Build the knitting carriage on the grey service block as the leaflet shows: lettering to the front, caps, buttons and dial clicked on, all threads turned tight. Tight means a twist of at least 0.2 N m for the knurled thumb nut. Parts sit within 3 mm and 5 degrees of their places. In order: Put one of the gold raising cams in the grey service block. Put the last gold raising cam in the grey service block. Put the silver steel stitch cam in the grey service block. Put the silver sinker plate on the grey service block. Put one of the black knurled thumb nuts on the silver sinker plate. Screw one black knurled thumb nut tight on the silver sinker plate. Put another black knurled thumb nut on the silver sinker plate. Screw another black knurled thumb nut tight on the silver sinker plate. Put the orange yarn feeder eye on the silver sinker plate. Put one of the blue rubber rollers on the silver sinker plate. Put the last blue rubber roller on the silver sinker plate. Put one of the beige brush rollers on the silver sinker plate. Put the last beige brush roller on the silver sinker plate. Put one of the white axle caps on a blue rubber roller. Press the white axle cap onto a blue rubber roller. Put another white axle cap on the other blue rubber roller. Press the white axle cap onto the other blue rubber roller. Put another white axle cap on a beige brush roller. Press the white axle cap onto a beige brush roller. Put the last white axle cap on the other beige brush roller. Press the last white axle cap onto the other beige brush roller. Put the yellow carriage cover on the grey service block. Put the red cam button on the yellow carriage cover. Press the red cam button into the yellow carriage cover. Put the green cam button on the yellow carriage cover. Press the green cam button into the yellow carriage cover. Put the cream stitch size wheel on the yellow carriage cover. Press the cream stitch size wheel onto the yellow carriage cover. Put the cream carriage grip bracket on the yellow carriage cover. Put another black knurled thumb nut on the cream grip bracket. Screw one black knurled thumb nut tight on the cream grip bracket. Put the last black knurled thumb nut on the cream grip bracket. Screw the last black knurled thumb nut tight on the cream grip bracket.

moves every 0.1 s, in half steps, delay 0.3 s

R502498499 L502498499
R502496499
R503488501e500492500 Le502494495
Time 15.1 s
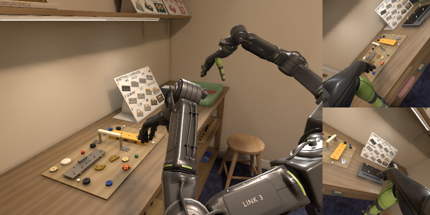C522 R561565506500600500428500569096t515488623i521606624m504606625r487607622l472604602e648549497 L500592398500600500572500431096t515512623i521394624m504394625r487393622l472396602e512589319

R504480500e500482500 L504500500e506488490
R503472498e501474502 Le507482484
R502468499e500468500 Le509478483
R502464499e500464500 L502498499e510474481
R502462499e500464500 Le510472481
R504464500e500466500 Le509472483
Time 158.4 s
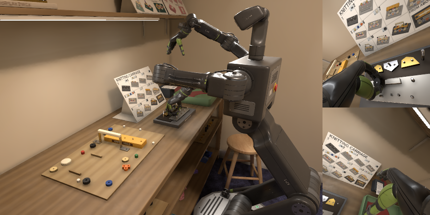C522 R521550608500600500418500558096t515488623i521606624m504606625r487607622l472604602e608534610 L517631554500600500599500486017t517470624i523438624m506437625r490459560l480461555e501558493

L500498496502560499500
L500496496500558500500t499471488m499516493l500499499e485488456
L499496498500536500500
L499498498t499472489i498512496r500498499l500499499
hold
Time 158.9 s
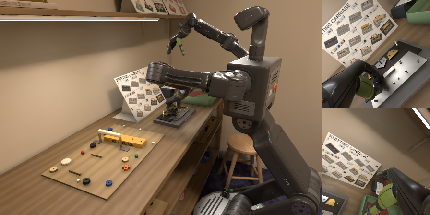C522 R520550608500600500418500558096t515488623i521606624m504606625r487607622l472604602e608534610 L517631554500600500576500435017t517470624i523438624m507436625r490459557l479460552e495554480

Lt499474489i498511496m500515493
Lt499480493i499508497m500511495l500499500
Lt499493498i500503499m500504499l500500501
Lt500501500i500499500m500499500r500501500
Lt500503500i500497500m500497500l500501500
Lt500504500i500495500m500495500
Li500496500
Li500498500
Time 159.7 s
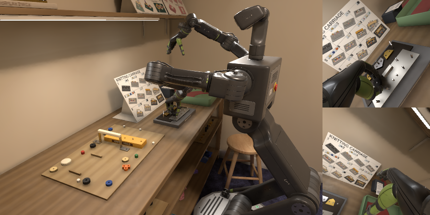C522 R520550608500600500418500558096t515488623i521606624m504606625r487607622l472604602e608534610 L517631554500600500569500427020t517472624i524437625m505436625r490457556l478459551e494553477

Lt499502500r500501502l501500501
L501498497500496500500t499501500i500499501r500501506l501501503
L501496497500468500500m501500500r500501506l501501506
L502494499500438500500t499500500i500499501r500501504e519510551
L502496499500424500500i500499500r500500502
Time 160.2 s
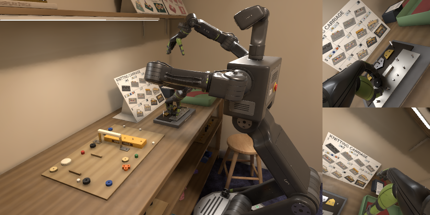C522 R520550608500600500418500558096t515488623i521606624m504606625r487607622l472604602e608534610 L516631554500600500569500428029t516476624i524433625m505431625r490459557l478459552e494553477

L500496500501420502500r500500502l500501502
L502498499498420501500r500500502l500500502e528524558
L501498497498426501500r500500502
L501498497501454502500r500500502l500500502
hold
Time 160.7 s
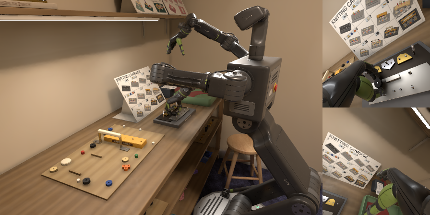C522 R520550608500600500418500558096t515488623i521606624m504606625r487607622l472604602e608534610 L516631554500600500598500480030t515476624i524431625m506431625r490460563l479461558e499557488

L501496497500498500500
hold
L499498498t500496500i500505500m500505500
L499500498
L499502498t500496500i500505500m500505500
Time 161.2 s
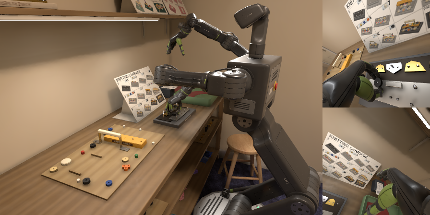C522 R520550608500600500418500558096t515488623i521606624m504606625r487607622l472604602e608533611 L517630554500600500600500508030t515476624i524431625m506431625r490460566l478461560e502560495

Lt500496500i500505500m500501500
L501500497t500495499i500503499m500503499l501500499
Lt501484495i499507497m499508496r500500498l501500497
Lt502475491i498511496m499513494r500500497
Lt503472489i498513495m499514494
L501498497500504500500t503472489i498514495m500515494r500500497l501500497
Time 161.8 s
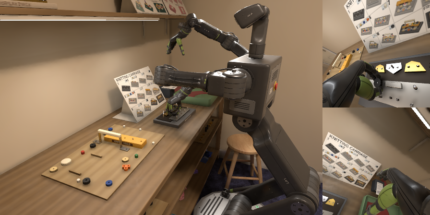C522 R520550608500600500418500558096t515488623i521606624m504606625r487607622l472604602e608533611 L516631554500600500600500508021t515472624i524437626m506435626r490460566l478461560e502560495

L500498496500518500500r500500497
L500498496500534500500e491484484
L501498497500542500500t502474490i497513496m499514495r500500497l500500498
L501498497500542500500t502473489m499514494l500500498
L501498497500542500500t502471488i497515495m499515494r500499497
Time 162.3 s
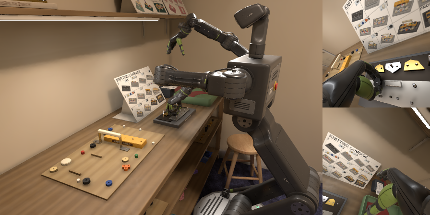C522 R520550608500600500418500558096t515488623i521606624m504606625r487607622l472604602e608533611 L516631554500600500600500502018t516470624i524438625m506437625r490460561l479461555e502560494

L501498497502542499500t501469487i498516494m500515493l500499498
L501498497502542499500t500474490i498514495m500513494e483484466
L501498497500542500500t499480493i498511496m500510496r499499498
L501498497500542500500l500499499
L501498497502540499500t500477492m500511495r499499499
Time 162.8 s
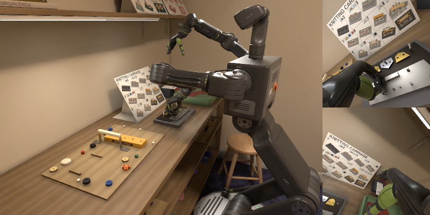C522 R520550608500600500418500558096t515488623i521606624m504606625r487607622l472604602e608534611 L516631554500600500593500464017t517470624i524438625m505437625r491459558l479461553e498556486

L501498497502524499500t500475491i498513496m500512495r500498499
L501498497500508500500t500476491i498512496l500499500
Lt499481494i499509497m500509496
hold
Lt499486496i499507498m501507498
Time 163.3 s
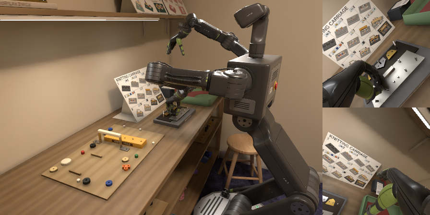C522 R520550608500600500418500558096t515488623i521606624m504606625r487607622l472604602e608533611 L516631554500600500575500434018t516470624i523438625m505437625r490458556l478459551e495554479

Lt500495498i499502499m500503499
Lt501501500i500499500m500499500
Lt501503500i500497500m499497500
Lt500504500i500495500m500496500
Lt500503500
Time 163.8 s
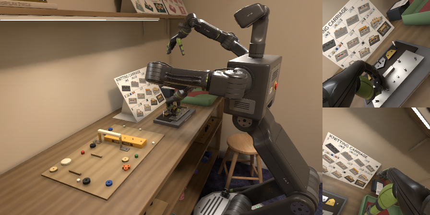C522 R520550608500600500418500558096t515488623i521606624m504606625r487607622l472604602e608533611 L516631554500600500575500434019t516471624i524438625m506436625r490457556l478458551e495553479

Li500497500m500497500r500501502l500501501
Lt499501500i500498500m500498500r500502504l501502503
L499498498500494500500r500503505l501502506
L499496498500460500500m501500500r500501506e513506532
L500494500500426500500m501500500
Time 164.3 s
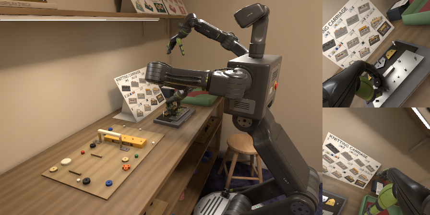C522 R520550608500600500418500558096t515488623i521606624m504606625r487607622l472604602e608533611 L516631554500600500575500434028t516475624i524432625m505432625r490457556l478459551e495554479

L502494499500408500500r500500503l500500502e532522569
L502496499501404502500r500500502l500500502
L500498500499404503500r500500502
L499498498498412501500r500500502e535532554
L501498497498444501500l500500501
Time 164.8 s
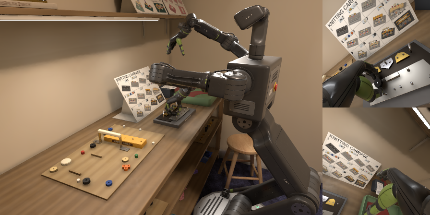C522 R520550608500600500418500558096t515488623i521606624m504606625r487607622l472604602e608534611 L516630554501600500597499474030t515476624i524431625m506431625r490459563l479461557e499556488

hold
L500498496
hold
hold
hold
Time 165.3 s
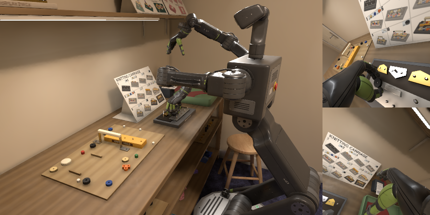C522 R520550608500600500418500558096t515488623i521606624m504606625r487607622l472604602e608534611 L516630554500600499594500533030t515476624i524431625m506431625r490459566l478461559e505562499

Lt500496500i500504500m500505500
L501502497
Li500504500m500505500
Lt500497500i500504500m500505499
Lt500502500i500504500m500501499
Lt500494499i500502500m500504499
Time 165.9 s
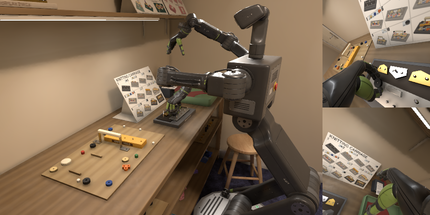C522 R520550608500600500418500558096t515488623i521606624m504606625r487607622l472604602e608534611 L516631554500600499594501533024t515474624i524434625m506434626r490459566l478461560e505562499

Lt502480494i499507497m499510496r500500498l501500498
L502498499502504499500t503469489i498512496m499515494r500500497
L502498499502526499500t503471489i498512496l501500497
L499498498500548500500t503472489i498513495m500516493r500500497
L499498498500558500500t503471488i498515495r500500497l501500498e479478471
L499498498502560499500t502474490i498512496m500515494l500500498
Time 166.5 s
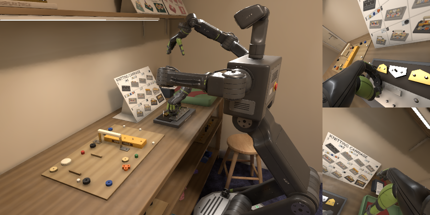C522 R520550608500600500418500558096t515488623i521606624m504606625r487607622l472604602e608534611 L516631554500600500596500530018t516470624i524438625m506437625r490459564l479461558e505563498

L501498497502562499500t502471488i497513495m499515493r500500497l500500498
L502498499500562500500t502475490i497510496m499513494l500500498e480478461
L502498499500560500500t502474490i498511496m499514494r500499497l500499498
L501496497502560499500t501478492i499509497m499511495r500499497l500499498
L501496497502562499500t502475491i499511497m499513495l500499498e479484450
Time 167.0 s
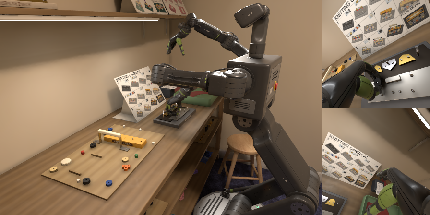C522 R520550608500600500418500558096t515488623i521606624m504606625r487607622l472604602e608533611 L516631554500600500597500475018t516471624i524438625m507437625r490460560l479461554e500558490

L501498497502558499500t501479493i498508497m499511495r499499498
L502498499500534500500i498509497m499511496l500499499
L502498499500510500500t500477492i498510496m500511495r499499499
Lt499479493i499510497m500510496r500498499l500499499
Lt499476491i498511496m500512495
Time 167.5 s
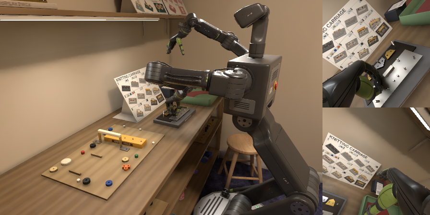C522 R520549607500600500418500558096t515488623i521606624m504606625r487607622l472604602e608533611 L516631554500600500570500429018t517471624i524438625m506438625r490458556l479459552e494553478

Lt500480493i498509497m500510496r500499500
Lt500493498i499503499m500503499r500501500
Lt500501500i500499500m500499500l500500501
Lt500503500i500497500m500497500
Lt500504500i500495500m500495500
hold
L501498497i500498500m500497500r500500501l501501500
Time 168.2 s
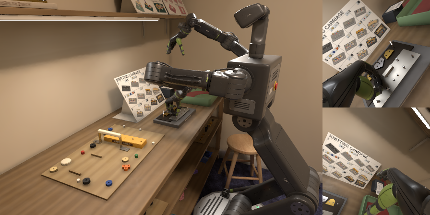C522 R520550608500600500418500558096t515488623i521606624m504606625r487607622l472604602e608533611 L516631554500600500569500428020t517472624i523437625m506437625r490458556l478458551e494553477

Lt499500500i500499500m500498500r500501504l501502503
L501496497500494500500i500499500l500500503
L501496497500464500500r500501507l501502505
L501496497500432500500r500501505l500501502e521512555
L502496499500416500500i500499501r500500504l500500502
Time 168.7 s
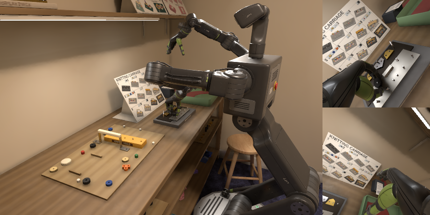C522 R520550608500600500418500558096t515488623i521606624m504606625r487607622l472604602e608533611 L516631554500600500569500428029t517476624i523433625m506432625r490458557l478459552e494553477

L500496500499414503500r500500502l500500502
L499498498498412501500r500500502e531524560
L499498498498420501500
L501498497498450501500l501500502
L503498496500482500500r500500501
